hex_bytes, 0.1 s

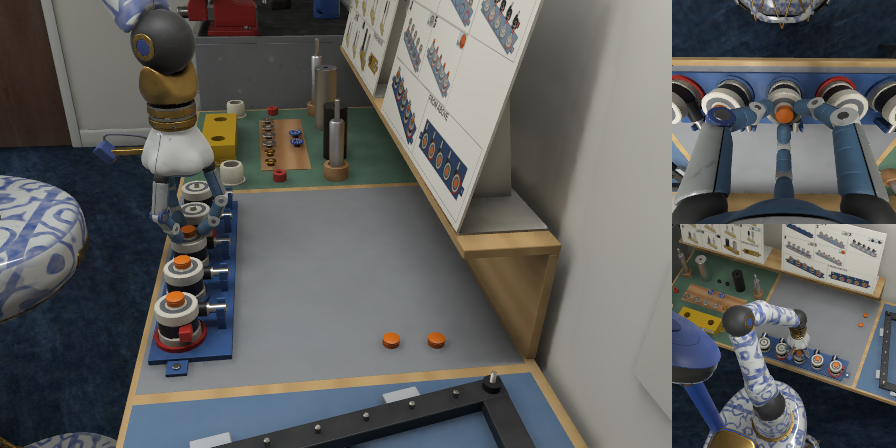R -203 406 716, 0 100 -1, 38 1 92, 28, tips 0 -22 146, 19 11 146, -19 11 146. Base. Camera 479, 1 49 87, 100 -1 0

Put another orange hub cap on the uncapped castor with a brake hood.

8008007CE800800800CD3800800800800800800800800800800800800
